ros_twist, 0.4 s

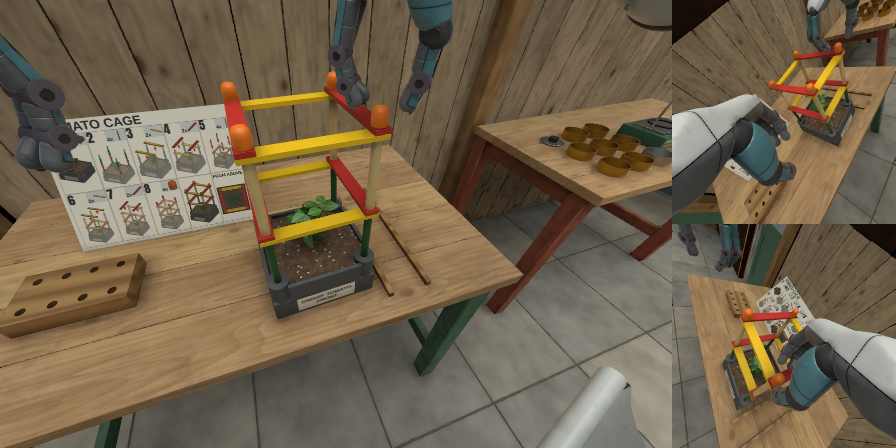R 500 -269 397, -3 -1 -100, 88 47 -4, 42, tips 21 26 153, 34 89 154, 9 89 155. L 520 77 394, 0 0 -100, -71 70 0, 42, tips 21 -27 153, 33 -89 154, 9 -89 154. Base. Head -32 43. Camera 247 -44 496, 62 -39 -68, -53 -85 0

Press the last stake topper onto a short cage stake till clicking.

right_twist: {linear: {x: -0.059, y: -0.118, z: 0.083}, angular: {x: 0.00, y: 0.00, z: 0.00}}
right_gripper: {position: 0.043}
right_thumb: {thumb_x: 0.000, thumb_y: 0.000, thumb_z: 0.000}
right_index: {index_x: 0.000, index_y: 0.000, index_z: 0.000}
right_middle: {middle_x: 0.000, middle_y: 0.000, middle_z: 0.000}
left_twist: {linear: {x: 0.000, y: 0.000, z: 0.000}, angular: {x: 0.00, y: 0.00, z: 0.00}}
left_gripper: {position: 0.042}
left_thumb: {thumb_x: 0.000, thumb_y: 0.000, thumb_z: 0.000}
left_index: {index_x: 0.000, index_y: 0.000, index_z: 0.000}
left_middle: {middle_x: 0.000, middle_y: 0.000, middle_z: 0.000}
cmd_vel: {linear: {x: 0.000, y: 0.000}, angular: {z: 0.000}}
head: {pan: 0.00, tilt: 0.00}
